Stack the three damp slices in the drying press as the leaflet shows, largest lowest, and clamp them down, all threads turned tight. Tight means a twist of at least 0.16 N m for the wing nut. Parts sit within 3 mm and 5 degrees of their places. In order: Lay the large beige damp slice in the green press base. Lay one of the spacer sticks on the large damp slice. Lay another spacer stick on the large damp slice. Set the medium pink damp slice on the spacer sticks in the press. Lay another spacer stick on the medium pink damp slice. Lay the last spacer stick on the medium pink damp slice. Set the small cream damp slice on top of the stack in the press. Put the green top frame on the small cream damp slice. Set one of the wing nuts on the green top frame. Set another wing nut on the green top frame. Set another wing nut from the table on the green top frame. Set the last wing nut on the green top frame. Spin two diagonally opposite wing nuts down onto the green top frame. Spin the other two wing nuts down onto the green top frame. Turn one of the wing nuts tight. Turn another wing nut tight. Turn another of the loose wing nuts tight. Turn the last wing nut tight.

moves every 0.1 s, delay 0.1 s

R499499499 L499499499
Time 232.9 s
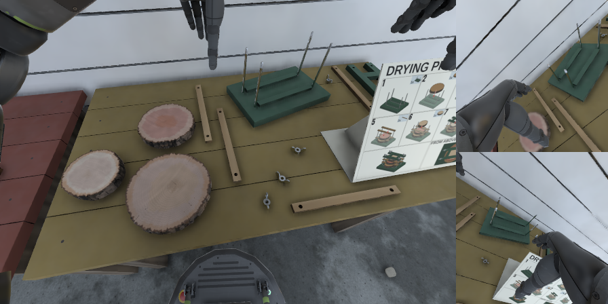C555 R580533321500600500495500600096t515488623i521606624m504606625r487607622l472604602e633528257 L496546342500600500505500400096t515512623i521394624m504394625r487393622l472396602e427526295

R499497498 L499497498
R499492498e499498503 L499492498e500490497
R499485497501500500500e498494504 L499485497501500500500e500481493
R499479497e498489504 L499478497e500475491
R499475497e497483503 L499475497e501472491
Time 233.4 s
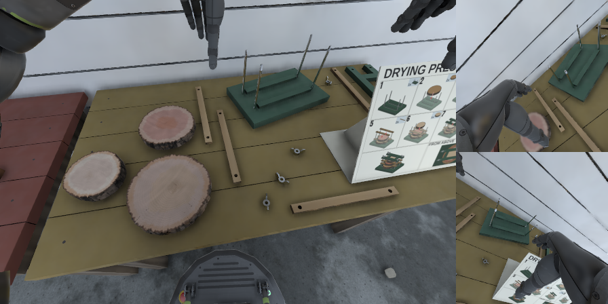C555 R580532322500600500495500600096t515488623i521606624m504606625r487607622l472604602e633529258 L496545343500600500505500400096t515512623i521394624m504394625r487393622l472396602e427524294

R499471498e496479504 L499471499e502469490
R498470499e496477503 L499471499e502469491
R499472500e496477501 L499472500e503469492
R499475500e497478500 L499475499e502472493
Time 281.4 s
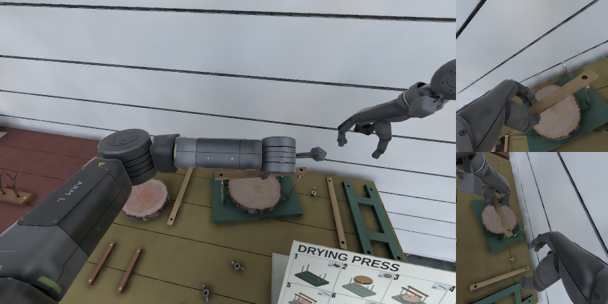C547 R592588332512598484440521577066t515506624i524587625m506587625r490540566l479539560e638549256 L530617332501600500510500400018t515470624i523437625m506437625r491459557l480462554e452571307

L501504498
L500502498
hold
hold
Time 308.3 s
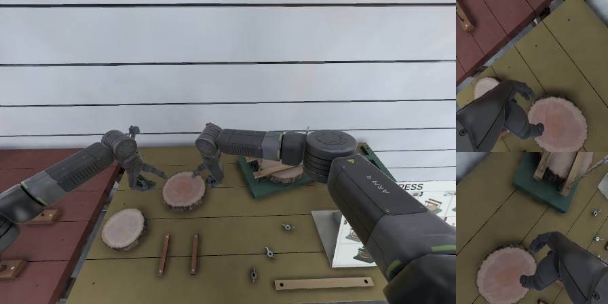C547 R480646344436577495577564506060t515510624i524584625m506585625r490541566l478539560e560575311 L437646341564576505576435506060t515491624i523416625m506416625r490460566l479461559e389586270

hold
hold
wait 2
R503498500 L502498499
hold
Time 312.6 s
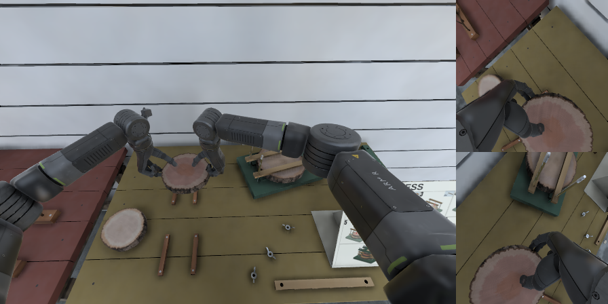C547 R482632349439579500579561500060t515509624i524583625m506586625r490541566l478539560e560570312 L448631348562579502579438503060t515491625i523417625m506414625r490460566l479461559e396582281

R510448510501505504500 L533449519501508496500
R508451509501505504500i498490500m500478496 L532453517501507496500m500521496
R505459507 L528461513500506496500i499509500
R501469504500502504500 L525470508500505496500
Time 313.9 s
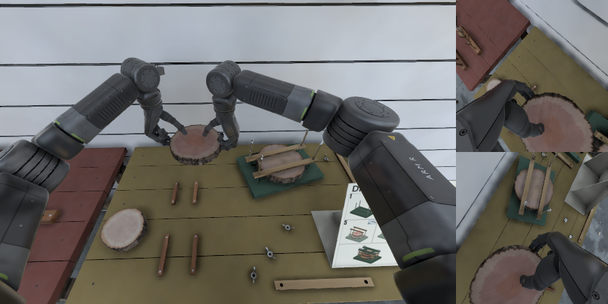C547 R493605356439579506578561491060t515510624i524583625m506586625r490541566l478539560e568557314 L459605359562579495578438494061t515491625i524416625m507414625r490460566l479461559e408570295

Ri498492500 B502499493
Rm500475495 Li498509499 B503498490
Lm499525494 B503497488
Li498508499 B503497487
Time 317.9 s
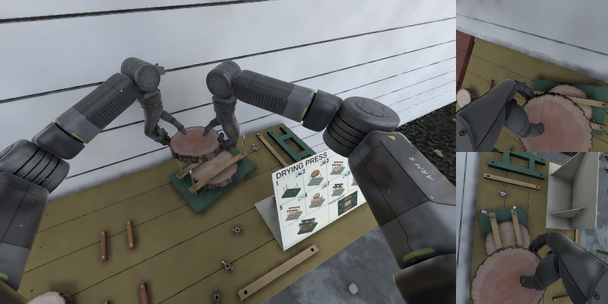C547 R493605356439579506579561491060t515510624i524584626m507585625r490541566l478539560e568557314 L459605359561579495579439494060t515491625i523416625m506415625r490460566l479461559e408570295

R497497502501501504500 L521498504500504496500
R505500507501503504500i499497500m498472493 L529501512501506496500
R512503511501506505500 L537504519501508496500
R515511513501507505500 L540512521500509496500i500505500
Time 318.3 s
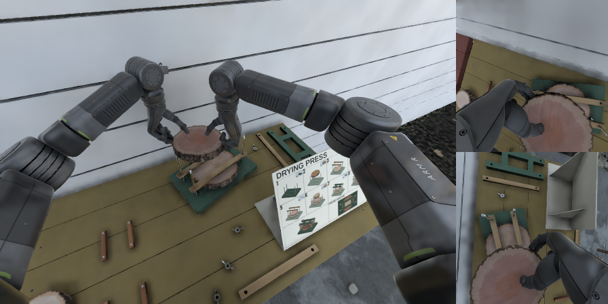C547 R495606358440579508579561489060t515510624i524584625m507585625r490541566l478539560e569557314 L462605362561579493578438491060t515491625i523416625m506415625r490460566l479461559e412570297

R512521512501506504500 L537522519500508497500
R505533509501504504500i500497500 L530534512500506497500
R497543504 L521544504
R492546500 L515548498
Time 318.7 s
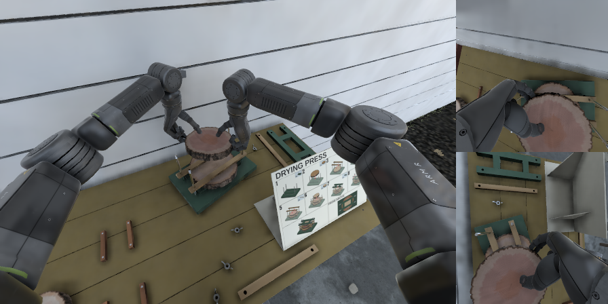C547 R503615363440579513577561482060t515510624i523584625m506585625r490541566l478539560e573562312 L470614370560579487577439485060t515491625i524416625m506415625r490460566l479461559e423570302

R489544498e492522498 L513546496
R489536498m500472493 L513538496i500504500
R489525499 L513527496
R489513499 L514515496
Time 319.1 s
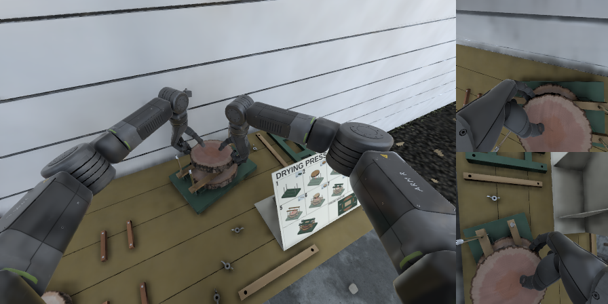C547 R504633364440579513577561482060t515510624i523584625m506585625r490541566l478539560e573571311 L471633371560579487577439484060t515491625i524417626m506416625r490460566l479461559e427579301

Ri500498500
Li500503500
hold
hold
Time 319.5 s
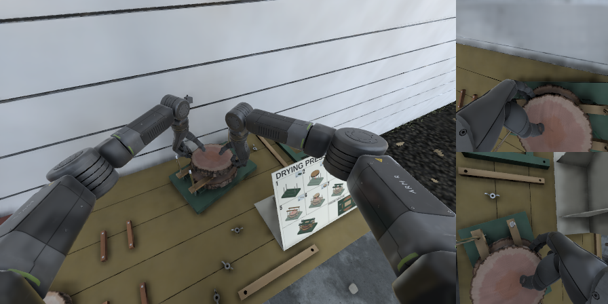C547 R504638364440579514577561482060t515510624i524584625m507585625r490541566l478539560e572573311 L471637371560579487577439484059t515491625i524417626m506416625r490460566l479461559e427581300

R489496500 L513499497i499502500
R489498500 L513501497
R489500500 L513503497
R489501499i500498501 L513505497
R489501499 L513505497
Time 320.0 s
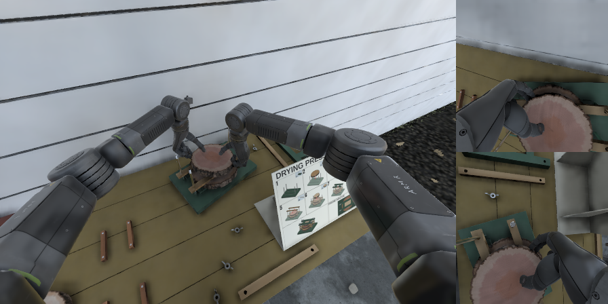C547 R504638364440579514577562482060t515510624i524584625m507585625r490541566l478539560e571573311 L471638371560579487577439484059t515491625i523416626m506416625r490460566l479461559e428581300

R489501499 L513504496
R489501499i500498500 L513502496
R488501499 L514501496i500501500
R488501499 L514501496m499526494
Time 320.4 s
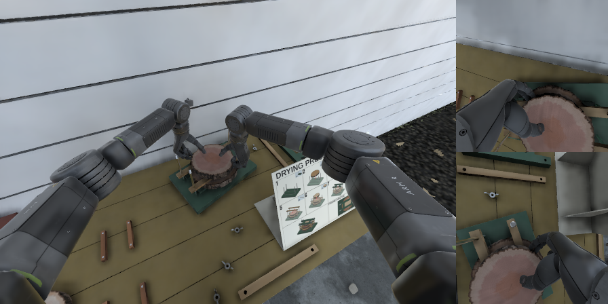C547 R504640364440579514577561482059t515510624i524583626m507583625r490541566l478539560e571574311 L471640371560579488577439484059t515491625i523417625m506416625r490460566l479461559e429582300

Rm499476495 Lm499525494
Ri500500499
R487499500i500501499
Ri500502500m499478497 Lm499524495
Rm499479497 L514500496i501500499
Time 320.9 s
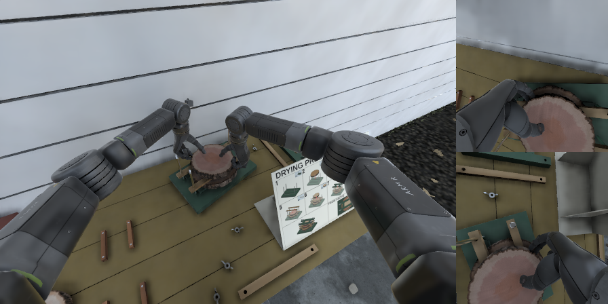C547 R505641365440579514577561482057t515510624i524583625m506581624r490541566l478539560e571575311 L470641372560579488578439484059t515491625i523417625m506417624r490460566l479461559e429582301

Ri500501500
R487500499m499480498 Lm500523496
R488500498501499504500 L513501496i500499501
R490501498501500503500m500481498 L511501497500501497500
R492502498m500482498 L508502497
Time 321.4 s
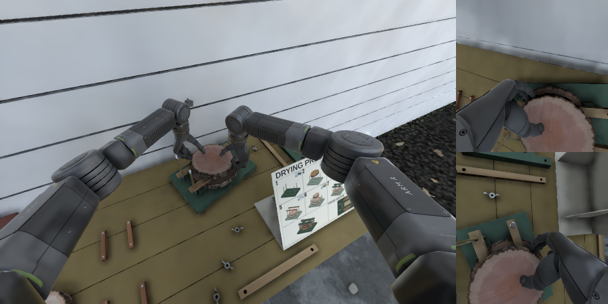C547 R505641365441579514577561482058t515510624i524584625m506581625r490541566l478539560e571575311 L470641372560579488578439484059t515491625i524416625m506418625r490460566l479461559e429582301

R495502498500500502500 L507502498500500498500m499521497
R497503497500500502500m500484498 L505502498
R498502497500500502500m500487498 L504501498500500499500m500516497
R499501497m500490498 L502500498m500514497
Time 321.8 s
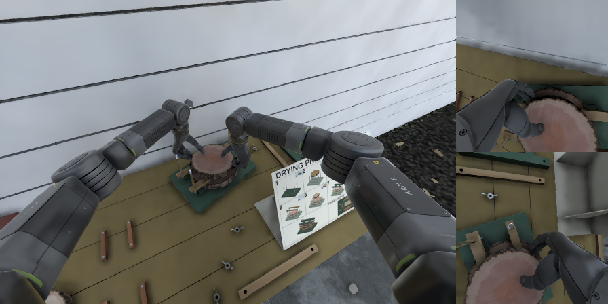C547 R506642364442580513578560481055t515510624i524584625m506576625r490541566l478539560e571575311 L469642372559580488578440484056t515491625i524416626m506424625r490460566l479461559e429582300

R501497497m500494499 L501497499m500510498
R503492496m500496499 L498491499m500508498e497494502
R504482497m499499500 L497481499m500504499e494490502
R505471498m499502500 L497470499m500500499e493486503
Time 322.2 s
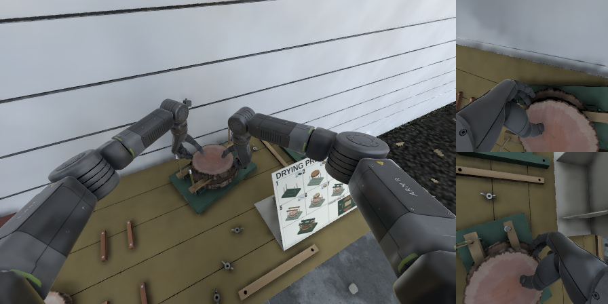C547 R507641363440579513577561482054t515510624i524584625m506572624r490541566l478539560e573575310 L468640372559580488578439484053t515491625i524416626m506430624r490460566l479461559e428582300

R504468498m500508501 L498468499m500495500
R502472498500500500500m501510501 L498472499m500489502
R501481499m501509500 L499481499m500488502
Lm500491501
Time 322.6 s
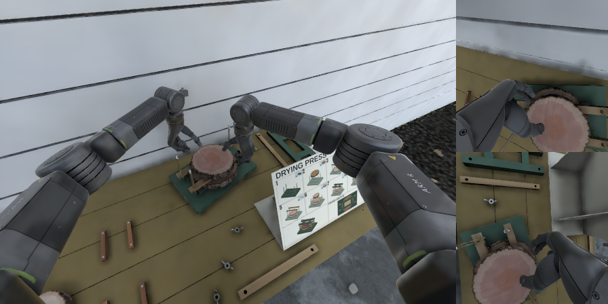C547 R508630363440579514577561482058t515510624i524584625m506580625r490541566l478539560e576570311 L467630372560579488578439484056t515491625i524416626m506423625r490460566l479461559e425577301

Lm500495500
Rm500501500 L500499499
hold
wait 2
R500492499 L501492498
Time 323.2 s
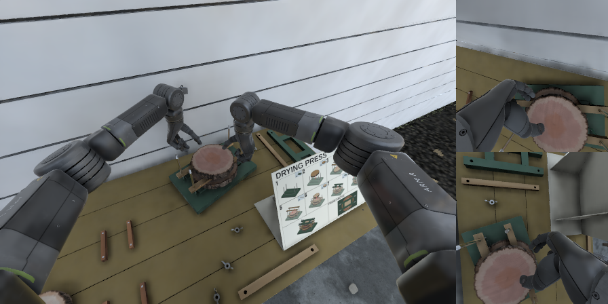C547 R508628363440579514577561482060t515509624i524584625m506584625r490541566l478539560e577569311 L467628372560579488578439484060t515491625i524416626m506416625r490460566l479461559e425576301

R500484499 L501484497
R501472499e501483503 L501472496
R501462498 L501463495
R500450498 L501451494
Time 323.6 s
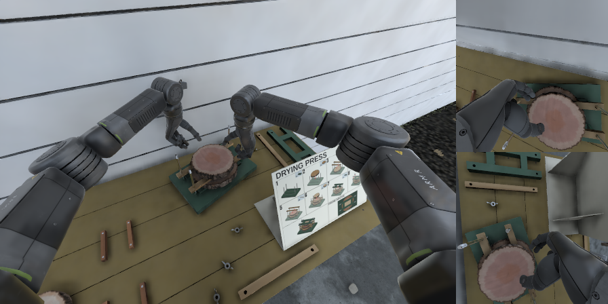C547 R508621363440579514577561481060t515509624i524584625m506584625r490541566l478539560e577566311 L468621371560579488578439484060t515491625i524416626m506416625r490460566l479461559e424574301

R500444499 L501444493
R500441499 L501440493e499471505
R500441499 L502441493e499466504
R500446499 L502447493e498461503
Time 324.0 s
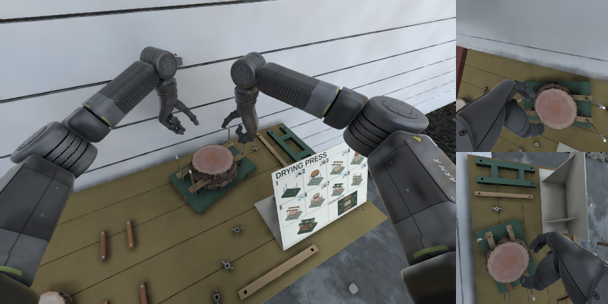C547 R508599363440579514577561482060t515509624i524584625m506584625r490541566l478539560e577556312 L468599369560579488578439484060t515491625i524416626m506416625r490460566l479461559e422565303

R500455499 L502455494e498463501
R500466498e494488500 L501465495e499469500
R500477499e495487500 L500477496e500477500
R500488499 L500488498
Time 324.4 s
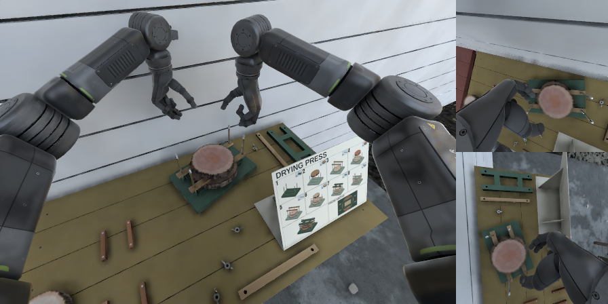C547 R508583363440579514577561482060t515509624i524584625m506584625r490541566l478539560e575547313 L468583367560579488578439484060t515491625i524416626m506416625r490460566l479461559e421551303

hold
hold
hold
hold
B498499497
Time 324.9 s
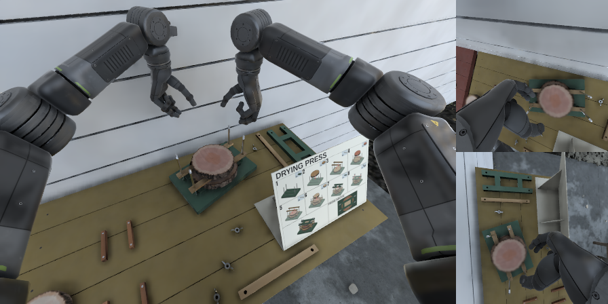C547 R508581363440579514577561482060t515509624i524584625m506584625r490541566l478539560e575545312 L468582367560579488578439484060t515491625i524416626m506416625r490460566l479461559e420548303

B493496488
B485493474
B476490460
B469487449
